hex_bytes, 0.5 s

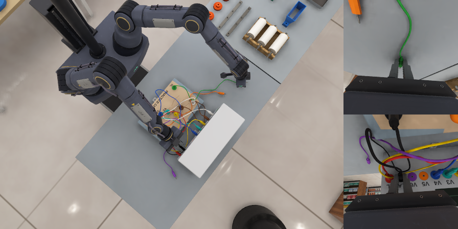R 43 1161 11, 55 71 -44, 63 0 78, 11. L 390 1254 379, 35 94 -2, 7 0 100, 11. Base. Camera 2131, -1 99 15, 100 1 0

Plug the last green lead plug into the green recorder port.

8057F87F680180B7FFC3C7E57B761F82B7F8871FFF7FB8017FF
